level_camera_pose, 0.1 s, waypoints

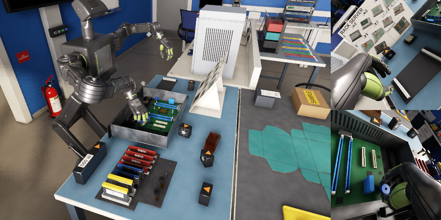R -109 710 944, 1 100 -1, 66 -1 -76, 13, tips 9 33 123, 25 60 125, 5 62 125, -10 41 57, -21 39 52. L 18 553 1510, 0 100 -1, -84 0 54, 23, tips 15 -28 124, 24 -66 126, 6 -66 125, -10 -40 66, -21 -40 59. Base. Camera 745, 2 56 83, 100 -3 0
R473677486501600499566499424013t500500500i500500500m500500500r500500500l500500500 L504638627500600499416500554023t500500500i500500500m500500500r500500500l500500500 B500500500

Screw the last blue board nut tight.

R472677486500600499528499404000t511526489i496487495m500485493l500501499 L504638627500600500417500555024t500501500i500499500r500500499
